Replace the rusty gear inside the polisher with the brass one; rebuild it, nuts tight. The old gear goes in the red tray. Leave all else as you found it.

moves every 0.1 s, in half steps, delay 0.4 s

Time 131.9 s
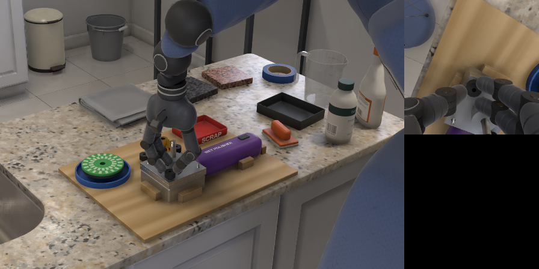C529 R493695570501599513411495545010t500483677i515515678m485515678e579580618

R500510498498400484500t500504499i500498499m500504503e503492494
R500510498498400484500t500505498i500496499m500504502e503492494
R500510498498398484500e503490492
R500510498498398484500t500505498e501488492
R500508498498400484500m500505503e501488492
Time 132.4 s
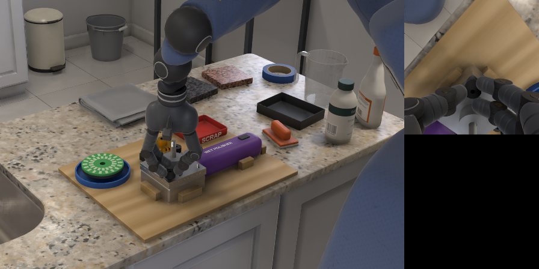C529 R493697571501599515400500505008t500482677i515515678m485511675e578578616

R500508498498400484500t500505499i500497499m500505504e501488492
R500508498498400484500t500505499m500505504e501488490
R500508498498400486500t500505498i500496498m500504503e500486486
R498508498498400486500e500486486
R498508498498400486500t500501499i500498499m500506504e498486486
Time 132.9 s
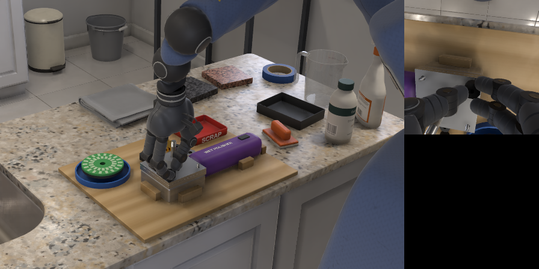C529 R492697572501599515434512426004t500485676i515513677m485509673e579573612

R496508497498398484500t500499501i500499500m500508505e496486485
R496508497498398484500e496486483
R497508495500398486500e496486481
R497508495500398486500t500497501i500500501m500510505e496484481
R497510495498396486500t500495502i500501500m500510506e495484479
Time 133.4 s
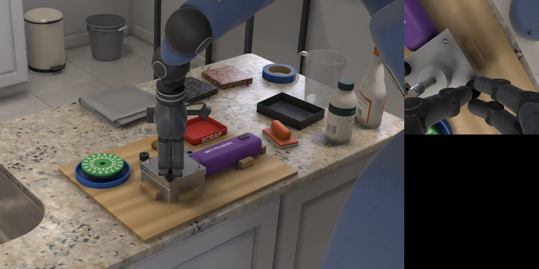C529 R492697572501599514517514403000t500489674i515513677m485506672e580568607

R497510494498394484500e495484477
R499510494500394486500m500510506e495484477
R499510492500394486500m500511506e495484477
R501510492498396486500t500498502i500498500m500510506e495484475
R501510492498394484500t500501500i500496499m500509505e496484473
